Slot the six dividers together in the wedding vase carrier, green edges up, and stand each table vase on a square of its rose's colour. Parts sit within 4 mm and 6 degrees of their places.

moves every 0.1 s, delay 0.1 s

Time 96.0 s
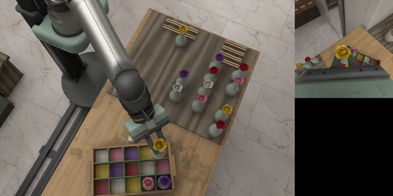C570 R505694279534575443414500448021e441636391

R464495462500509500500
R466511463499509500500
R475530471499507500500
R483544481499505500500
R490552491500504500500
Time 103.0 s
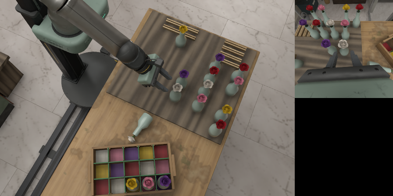C570 R518737349564574480469500405042e419633387

R519523495
R515518496500500500500
R507509497
hold
R500500500
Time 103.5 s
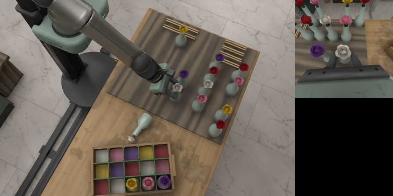C570 R527748346564575480470500405042e430640379

hold
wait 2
R500500500500500500460
R500500500500500500460
R500500500500500500470
hold
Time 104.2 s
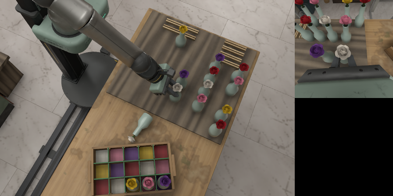C570 R527748346564574480469500405021e430640379

hold
hold
R497488495500501500500
R494475489500503500500
R487469478500506500500
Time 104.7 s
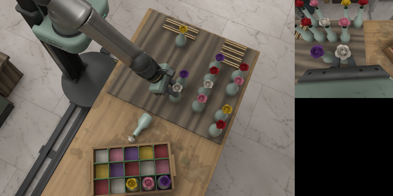C570 R526745344563574479468500405021e429639380

R481469469500509500500
R477469464500510500500
R477469463500510500500
R478470462500510500500
R477471462500510500500
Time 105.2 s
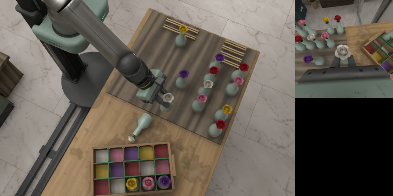C570 R515728327559575469452500412021e422633388

R476471462500511500500
R476471461499511500500
R477471462499510500500
R477471462500510500500
R477471462500510500500
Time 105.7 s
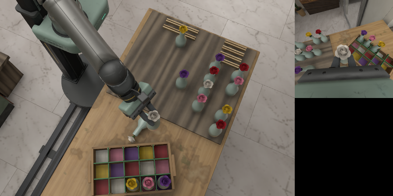C570 R502711305551574458436500423021e419630393

R477472462500510500500
R476472462500510500500
R476471462499511500500
R476472462499511500500
R475474461500511500500
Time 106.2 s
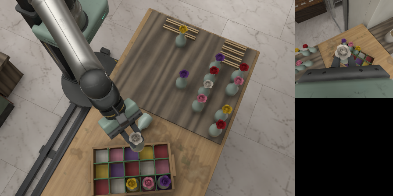C570 R489696285542575448422500437021e420631392

R473481459500511500500
R473489458499512500500
R474505459499513500500
R478522464500512500500
R483537474499509500500
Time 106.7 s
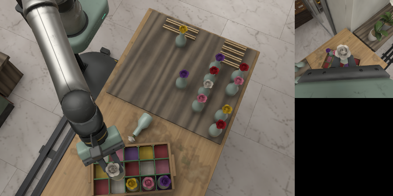C570 R474692262529575440410500456021e423637382

R489545485499506500500
R495550493500504500500
R498551497500503500500
R499551500500503500500
R500549501
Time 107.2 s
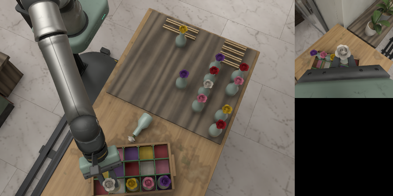C570 R470717256523574437406500465021e426644374

R500539500500501500500
R499527500500501500500
R500513501
hold
hold
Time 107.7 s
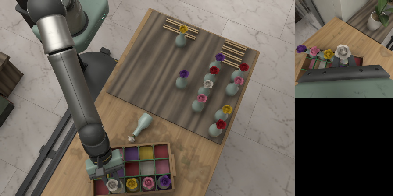C570 R470733256522574437406500467021e430649369

hold
R501501501499500500500
R501504501498500500500
R501510501
R500515500
R499521500
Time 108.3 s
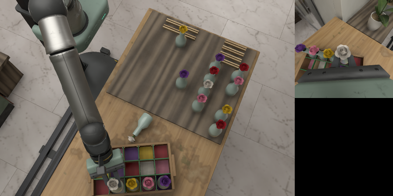C570 R470735256522573436406499467021e431649369

R499525501
R500522500
R500515500
R500509500
R500505500
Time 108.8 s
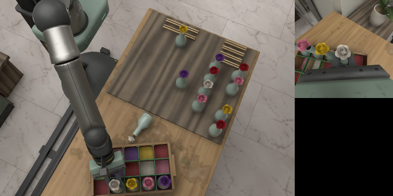C570 R470746256522573436406499467021e432653365

hold
R500501501
hold
hold
R500501500500500500521
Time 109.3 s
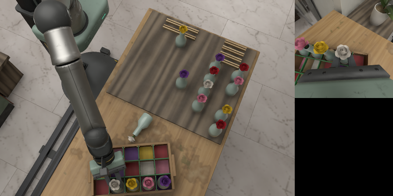C570 R470748256522573435406499467021e432654365

hold
hold
hold
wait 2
R498491508
R495482516
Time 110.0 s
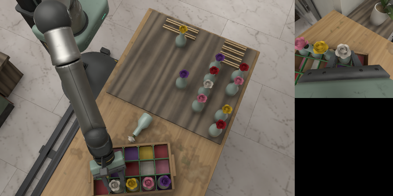C570 R470748256522573435406499467042e432654365

R495474522500499500500
R499472525501497500500
R509470530501495500500
R519470532500494500500
R530473532500493500500
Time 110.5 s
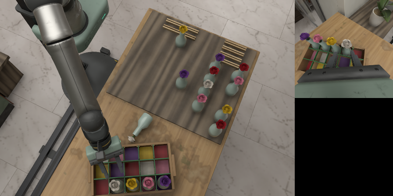C570 R470735269525573437407500463042e428642376

R535477530501493500500
R539480527501493500500
R542483526500493500500
R544486526500493500500
R544488526500493500500
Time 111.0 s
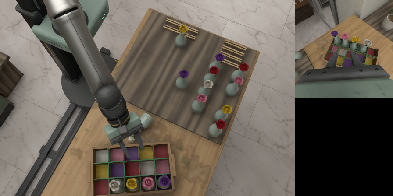C570 R490722285533573441413500451042e431635388

R544492526501492500500
R545495526501492500500
R545500526500493500500
R545503527500493500500
R544507526500493500500
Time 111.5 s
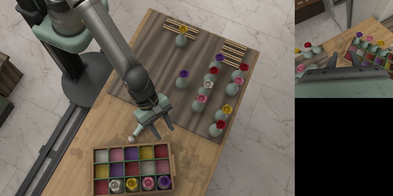C570 R515718299541574446420500439042e440634394

R544510526500492500500
R544512526500492500500
R544514524500493500500
R543517522500493500500
R541518518500494500500
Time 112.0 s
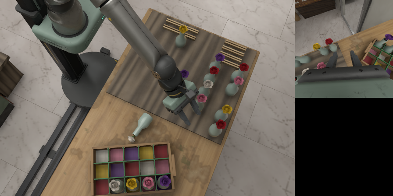C570 R539724313548574453430500429042e451639395

R532516510500496500500
R522514503500497500500
R510508500
hold
R500499500500500499500
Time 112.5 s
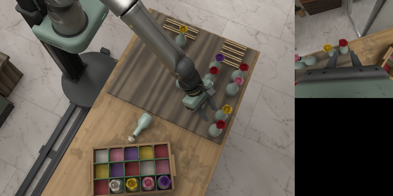C570 R554732318550575457435499424042e461647393

hold
R501502499
R508512494
R515523487
R518529484
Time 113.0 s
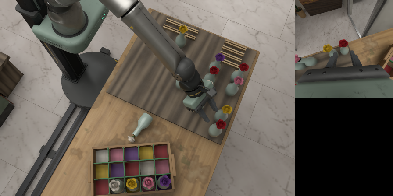C570 R556734317551574456435500424042e462648391

R518526485
R515522487
R512518490
R507509495
R502503499
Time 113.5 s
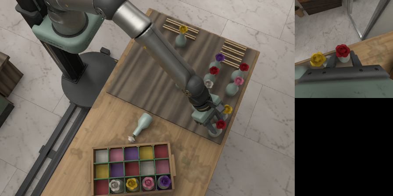C570 R564747309551574457435500424042e471662384

hold
hold
R500500500500500500460
R500500500500500500460
R500500500500500500460
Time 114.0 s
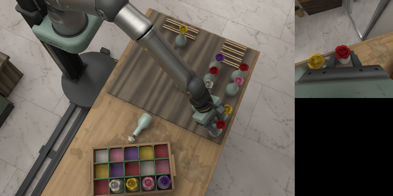C570 R565748309551574457435500424040e471663384

hold
hold
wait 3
R494488499500501500500
R485476498500502500500
R471469497500504500500
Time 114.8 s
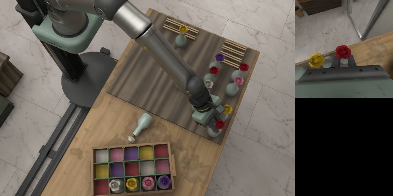C570 R563745309551574456434500424021e470661384

R459471495501507500500
R453471494500508500500
R452472495500507500500
R452474495500507500500
R451475494500507501500
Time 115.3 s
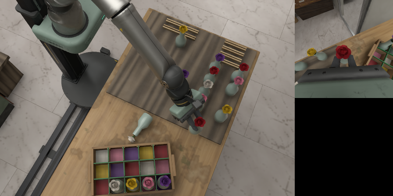C570 R540729306545574450426500433021e457645391

R452475494500507501500
R451475492500508500500
R451477489501508500500
R451478486501507500500
R452480482500507500500
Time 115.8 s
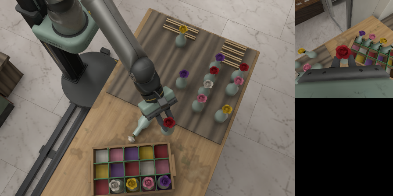C570 R513715302538574445417501444021e442633398

R453480479499508500500
R454483475500508501500
R455485471500508501500
R457488467500508500500
R460490464500508500500
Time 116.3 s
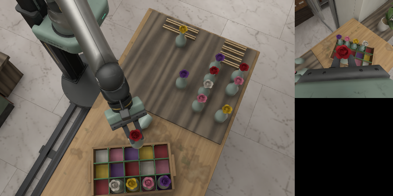C570 R487706289529574440410500457021e431629399

R461494460500508500500e491507479
R463498459499507500500
R464505459499507500500
R467513461500507500500
R471525465500507500500
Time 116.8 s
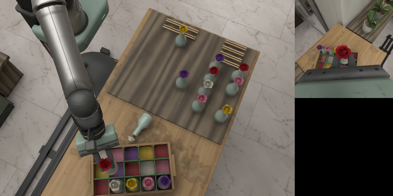C570 R466706267520574436404500470021e427634388

R475535471499506500500
R483544480499505500500
R490547488500504500500
R496540495
R498529499
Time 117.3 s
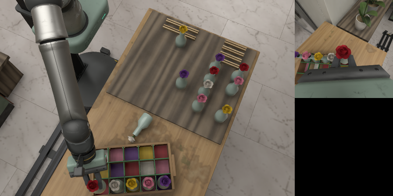C570 R456727255514575435402500480021e428644374

R499515501
hold
hold
hold
R500502500
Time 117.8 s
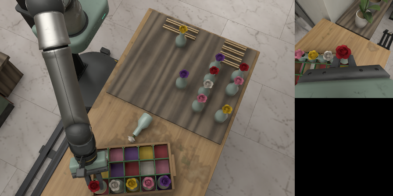C570 R455733255514574435402500480021e429646371

R501504501
R501510501
R500515501
R500521500
R500523500
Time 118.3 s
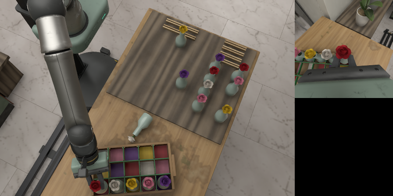C570 R455738255513575435402500480021e430648370

R500521500
R500516500
R500510501
R500506501
hold
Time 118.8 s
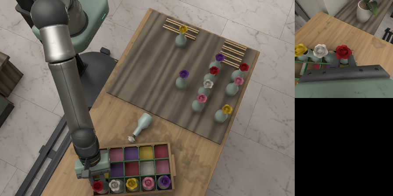C570 R456747255514574435402500480021e431652366

hold
R500500500500500500521
hold
hold
hold
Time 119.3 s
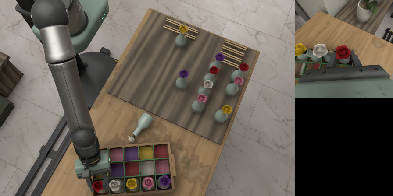C570 R456748255514574435402500480042e431652366

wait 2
R498491508
R497481517
R500475525499498500500
R506475531500496500500
R515477537500494500500
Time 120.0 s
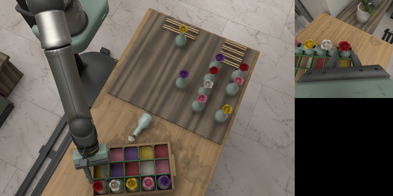C570 R455740264515574434403500478042e430645373

R524481541500492500500
R532486541501492500500
R535490540501492500500
R537493540500491501500
R538495539500491500500
